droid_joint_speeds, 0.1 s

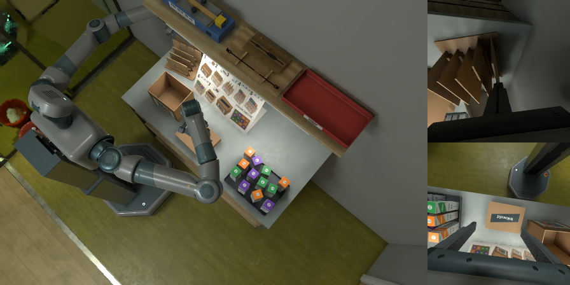R joints 96 69 -79 128 -78 102 -120, 443 -361 259, 0 0 -100, 0 100 0, 128. L joints 78 21 -79 50 108 -65 -57, 828 79 120, 14 -60 -79, 97 23 0, 2. Torso joints 753. Base. Camera 181 -809 1723, 17 22 -96, 67 -74 -5

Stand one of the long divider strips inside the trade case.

[0.00, 0.00, 0.00, 0.00, 0.00, 0.00, 0.00, 0.00, 0.08, 0.03, 0.02, 0.06, 0.00, -0.07, 0.08, 1.00, 0.001, 0.000, 0.000, 0.00]
